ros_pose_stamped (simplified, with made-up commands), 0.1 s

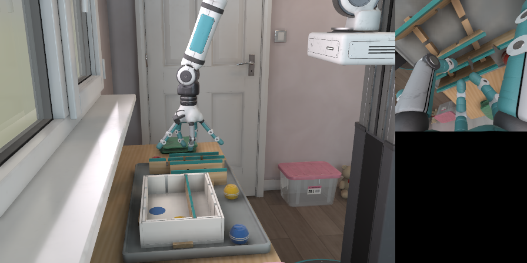R 571 -87 850, 0 0 -100, 24 -97 0, 31, tips 0 -24 146, 113 -37 129, 14 19 146, -14 19 146, -110 -35 132. Base. Camera 512 1178 1256, 2 -96 -27, -100 -2 -1
pose: {position: {x: 0.5709, y: -0.0870, z: 0.8498}, orientation: {x: 0.993, y: 0.119, z: 0.001, w: 0.001}}
gripper: {position: 0.0315}
thumb: {thumb_x: 0.0000, thumb_y: -0.0244, thumb_z: 0.1464}
index: {index_x: 0.1125, index_y: -0.0367, index_z: 0.1295}
middle: {middle_x: 0.0138, middle_y: 0.0190, middle_z: 0.1463}
ring: {ring_x: -0.0137, ring_y: 0.0190, ring_z: 0.1461}
little: {little_x: -0.1102, little_y: -0.0354, little_z: 0.1318}
base: {forward: 0.0000, left: 0.0000, turn_left: 0.000}

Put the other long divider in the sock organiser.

pose: {position: {x: 0.5713, y: -0.1009, z: 0.8371}, orientation: {x: 0.998, y: 0.070, z: 0.001, w: 0.001}}
gripper: {position: 0.0311}
thumb: {thumb_x: 0.0000, thumb_y: -0.0248, thumb_z: 0.1459}
index: {index_x: 0.1123, index_y: -0.0366, index_z: 0.1299}
middle: {middle_x: 0.0136, middle_y: 0.0190, middle_z: 0.1465}
ring: {ring_x: -0.0137, ring_y: 0.0192, ring_z: 0.1461}
little: {little_x: -0.1133, little_y: -0.0363, little_z: 0.1286}
base: {forward: -0.0001, left: 0.0000, turn_left: 0.000}
